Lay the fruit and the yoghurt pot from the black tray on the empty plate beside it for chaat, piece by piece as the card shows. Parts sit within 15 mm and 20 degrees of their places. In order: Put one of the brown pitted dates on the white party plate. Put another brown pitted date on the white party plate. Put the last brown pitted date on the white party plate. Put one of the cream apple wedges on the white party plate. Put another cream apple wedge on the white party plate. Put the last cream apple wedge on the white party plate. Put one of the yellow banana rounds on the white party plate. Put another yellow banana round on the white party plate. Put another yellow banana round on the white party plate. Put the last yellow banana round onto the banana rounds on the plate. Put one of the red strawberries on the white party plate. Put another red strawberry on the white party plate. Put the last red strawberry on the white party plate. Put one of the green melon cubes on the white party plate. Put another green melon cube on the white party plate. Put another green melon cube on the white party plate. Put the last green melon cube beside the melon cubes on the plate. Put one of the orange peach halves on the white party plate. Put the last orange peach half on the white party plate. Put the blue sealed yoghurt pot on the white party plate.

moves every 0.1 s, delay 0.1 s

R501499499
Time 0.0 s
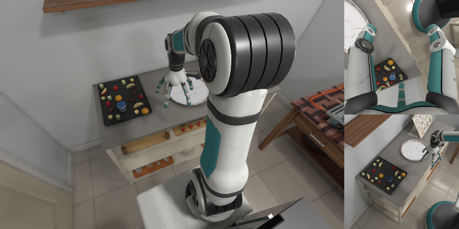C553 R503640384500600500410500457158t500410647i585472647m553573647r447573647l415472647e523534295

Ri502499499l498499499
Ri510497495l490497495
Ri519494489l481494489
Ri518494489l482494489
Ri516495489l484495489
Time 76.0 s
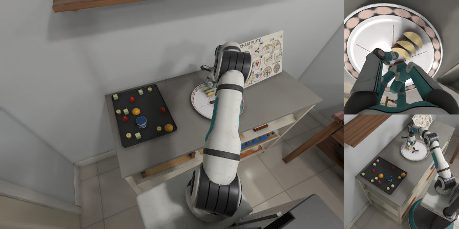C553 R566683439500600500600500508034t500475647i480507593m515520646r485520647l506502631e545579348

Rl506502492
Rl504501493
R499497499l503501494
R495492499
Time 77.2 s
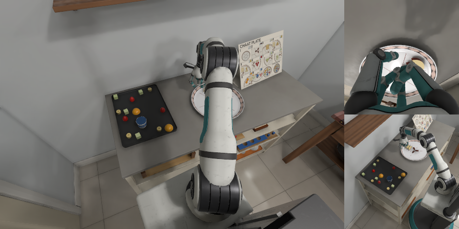C553 R538679442500600502598500521034t500475647i480507592m515520646r485520647l513504620e533574348

R450499505504492501500
R450499505503492502500
R450499505503492502500
R450499504503492501500
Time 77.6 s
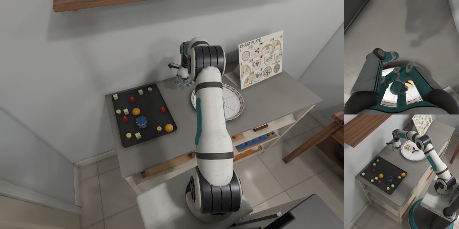C553 R516679445498600507595500533034t500475647i480507592m515520646r485520647l513504620e523574348

R450499504503492501500
R450499505502492501500
R451499505501492501500
R451499505500493501500
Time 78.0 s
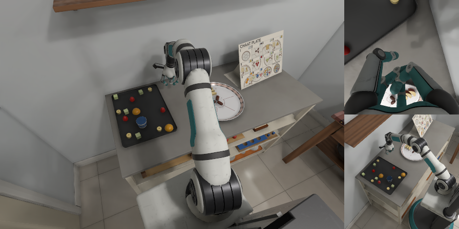C553 R493679448496599511590499544034t500475647i480507592m515520646r485520647l513504620e514577348

R451499505500494501500
R455500505501494501500
R461501504501494501500
R470504503500496500500
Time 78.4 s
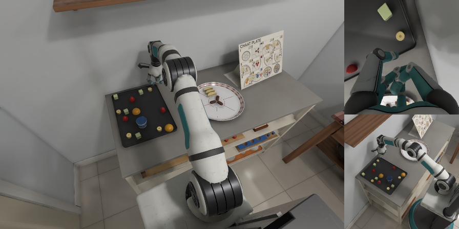C553 R471679450494599510585500553034t500475647i480507592m515520646r485520647l513504620e504587350

R478508502500497500500
R488510501
R496508500500499501500
R500503499
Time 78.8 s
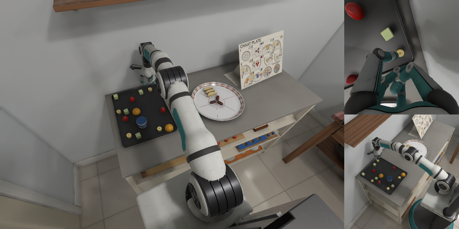C553 R461683451494599510582500557034t500475647i480507592m515520646r485520647l513504620e499596352

hold
R501499499
hold
hold
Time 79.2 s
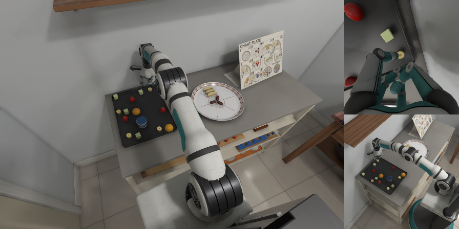C553 R460684452493599510582500558034t500475647i480507592m515520646r485520647l513504620e499597352

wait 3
R502499499
R503499499
hold
hold
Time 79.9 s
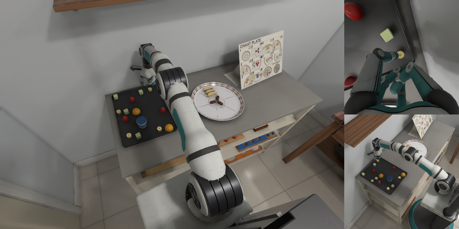C553 R461684452493599510582500558034t500475647i480507592m515520646r485520647l513504620e499597352

hold
R501506499
R501514499
R501521499
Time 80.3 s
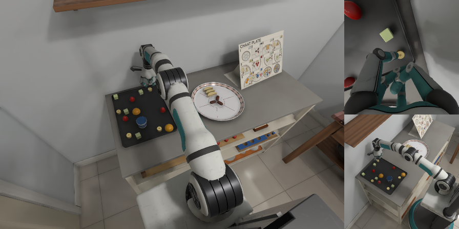C553 R461686452493599510582500558034t500475647i480507592m515520646r485520647l513504620e499598352

R501524499501499500500
R501520498
R501512499
R501504499
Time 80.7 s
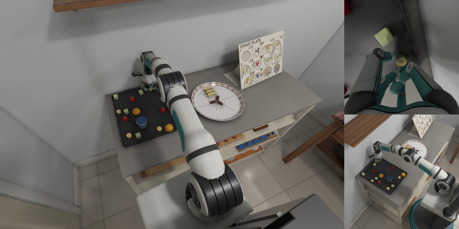C553 R461695451493599510581500558034t500475647i480507592m515520646r485520647l513504620e499602353

hold
R501499499
hold
Rt500507500m497496500r503496500
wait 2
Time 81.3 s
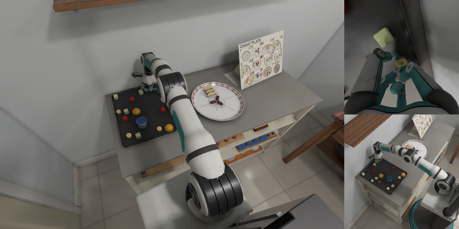C553 R461696452493599510581500558032t500477647i480507592m514520646r486519647l513504620e499603353

Rm497496500r503496500
Rt500503499
Rt500505497r503496499
Rt500507496m497495499r504495498
Rt500509495m496494498r504495497
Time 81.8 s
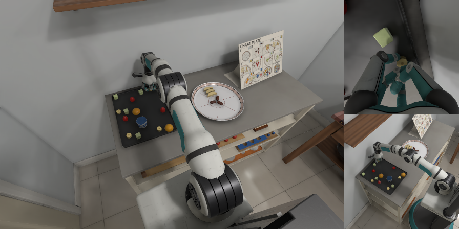C553 R461696452493599510581500558023t500481647i480507592m512517648r489515647l513504620e499603353

Rt500509494m496493497r505494496
Rt500510494m495492496r504495497
hold
hold
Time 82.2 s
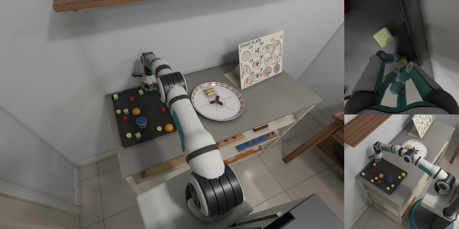C553 R461696452493599510581500558021t500483645i480507592m512516648r489515647l513504620e499603353

R501493499
R501485499
R501476499
R503469499
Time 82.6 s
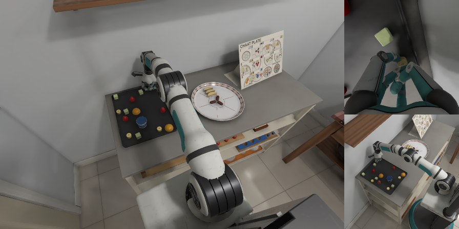C553 R461694451493599510581500558021t500483645i480507592m512516648r489515647l513504620e499601353

R514468498
R528472497t500503498m499498498r500499499
R541481497r500498498
R550491497t500503497
